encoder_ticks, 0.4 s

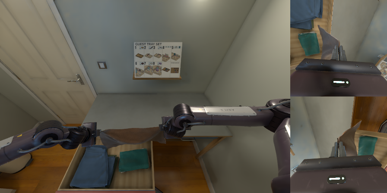R joints 86 43 -105 125 -65 -44 69, 456 -116 1100, 54 5 -84, -84 -8 -54, 4. L joints 12 85 -35 135 -46 -39 34, 417 280 1100, 54 -2 -84, 84 8 54, 3. Torso joints 937. Base. Head 0 43. Camera 138 1 1654, 73 0 -68, 0 -100 0
3025,2543,855,3465,1304,1550,2830,4,2185,3015,1653,3586,1520,1604,2433,3,937,0,0,2048,2049,2537

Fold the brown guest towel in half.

3017,2649,836,3492,1390,1515,2735,0,2218,2900,1649,3555,1480,1544,2381,0,937,0,0,2048,2048,2537
